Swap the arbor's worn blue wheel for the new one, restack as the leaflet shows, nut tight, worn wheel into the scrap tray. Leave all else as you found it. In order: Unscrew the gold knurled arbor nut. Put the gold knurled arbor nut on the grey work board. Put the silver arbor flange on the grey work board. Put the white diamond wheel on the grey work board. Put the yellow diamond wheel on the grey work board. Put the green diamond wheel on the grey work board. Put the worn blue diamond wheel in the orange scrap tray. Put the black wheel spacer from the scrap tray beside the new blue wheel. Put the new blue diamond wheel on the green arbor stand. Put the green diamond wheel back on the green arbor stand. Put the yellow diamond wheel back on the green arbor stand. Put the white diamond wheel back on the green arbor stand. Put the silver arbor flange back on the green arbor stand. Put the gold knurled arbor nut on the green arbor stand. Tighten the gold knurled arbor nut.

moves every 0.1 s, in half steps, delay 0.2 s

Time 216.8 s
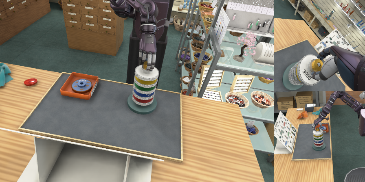C542 R521608413500600501506501400049t512509604i520570605m505571605r492535550l482534545e469546478

R496454504t500488500i500512500m500512500r500500502
R485444513500502500500l500500501
R463444525500508500500l500500501e473474538
R437454538500516500500r500500501e458472552
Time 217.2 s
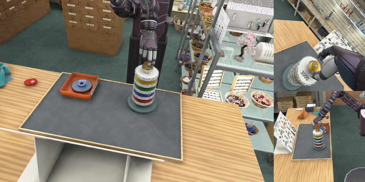C542 R520601413500600501506501400057t512505605i520575606m505574606r492535554l482533549e467544481

R418464550500522500500e444476561
R409470555500522500500e437484565
R418476550500520500500e440494556
R440484538500514503500r500499500e450508537
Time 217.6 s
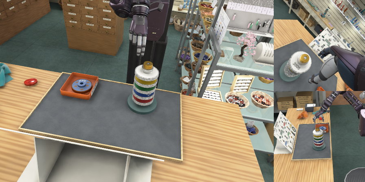C542 R509593420501600500496500400070t512498604i520581605m505581605r492534555l482532550e459540489

R466490522500508503500e467512517
R488496508501504501500e484508506
hold
hold
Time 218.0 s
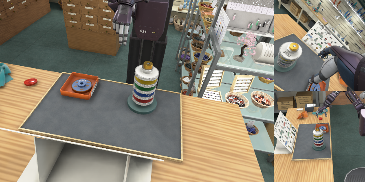C542 R495589428500600499486499401070t512498604i520581605m505581605r492534555l482532550e449540498

hold
hold
hold
hold
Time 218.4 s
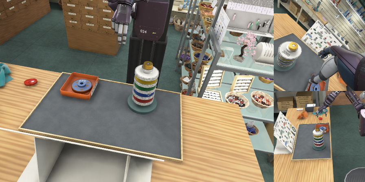C542 R494589428500600500485500401070t512498604i520581605m505581605r492533555l482532550e448540498

hold
hold
hold
hold
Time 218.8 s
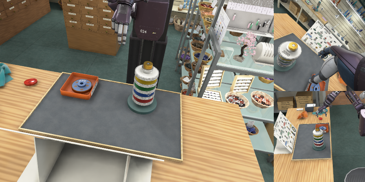C542 R494589428500600500485500401070t512498604i520581605m505581605r492533555l482532550e448540498

hold
hold
hold
hold
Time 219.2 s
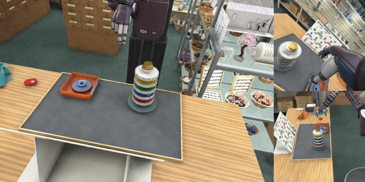C542 R494589428500600500485500401070t512498604i520581605m505581605r492533555l482532550e448540498

done
